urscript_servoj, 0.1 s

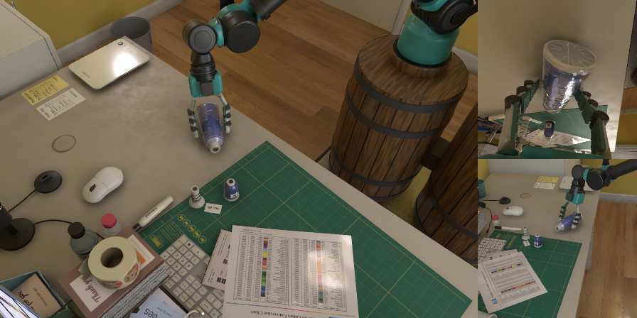R joints -64 48 123 21 87 -82, 469 696 29, -30 20 -94, -57 -82 1, 74. Camera -102 1187 834, 43 -45 -78, -73 -69 0
servoj([-1.1176, 0.8405, 2.1544, 0.3592, 1.5220, -1.4269])
rq_move(92)

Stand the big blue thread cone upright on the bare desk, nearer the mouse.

servoj([-1.1684, 0.8359, 2.1266, 0.1951, 1.5274, -1.3724])
